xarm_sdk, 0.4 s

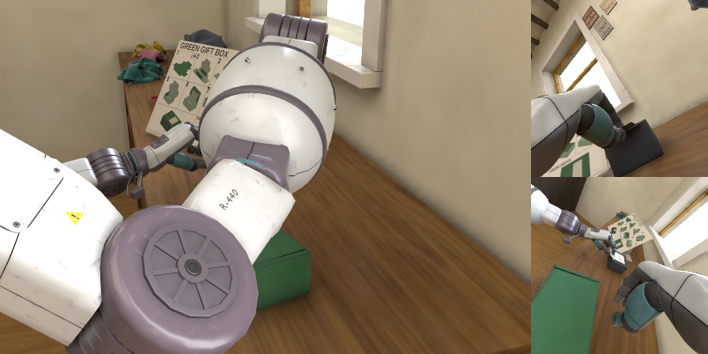R 749 -36 192, 14 0 -99, 40 91 5, 20, tips 21 38 153, 30 78 155, 6 78 154. L 811 312 84, 87 -4 -49, -49 2 -87, 0, tips 21 -50 153, 25 -68 155, 8 -54 82. Base. Camera 248 -772 535, 50 78 -38, 84 -54 -1
right.set_servo_cartesian([749.3, -36.0, 192.5, 176.9, 7.5, 155.9])
right.set_gripper_position(142)
right.move_thumb(21.0, 37.8, 153.1)
right.move_index(29.8, 78.1, 154.8)
right.move_middle(5.6, 78.0, 154.4)
left.set_servo_cartesian([810.9, 311.7, 83.7, -119.2, -0.2, -92.4])
left.set_gripper_position(0)
left.move_thumb(21.3, -49.7, 152.9)
left.move_index(24.6, -68.2, 154.9)
left.move_middle(8.4, -54.5, 82.0)
base.move(0.0, 0.0, 0.0)

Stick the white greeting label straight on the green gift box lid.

right.set_servo_cartesian([749.3, -36.3, 192.9, 176.9, 7.5, 155.9])
right.set_gripper_position(144)
right.move_thumb(21.1, 37.5, 153.1)
right.move_index(29.8, 78.4, 154.1)
right.move_middle(5.6, 78.2, 154.5)
left.set_servo_cartesian([799.7, 312.9, 118.0, -113.2, 0.1, -92.4])
left.move_thumb(21.6, -54.5, 151.2)
left.move_index(25.5, -61.8, 152.9)
left.move_middle(8.4, -54.9, 81.5)
base.move(0.1, 0.0, 0.0)
